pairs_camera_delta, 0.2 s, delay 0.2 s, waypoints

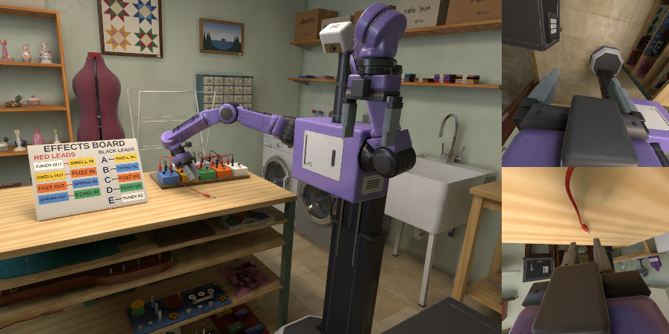R -268 45 1570, 56 83 -6, 42 -22 88, 31. L 242 -66 693, -3 96 26, -51 -24 82, 94. Base. Camera 1413, 3 -96 -26

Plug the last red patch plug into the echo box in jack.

R: position x=+16 y=+21 z=-2 rotation rx=-3.0 ry=-1.8 rz=-7.7 | L: position x=+1 y=+0 z=+0 | base forward=+0 left=+0 turn_left=+0.0
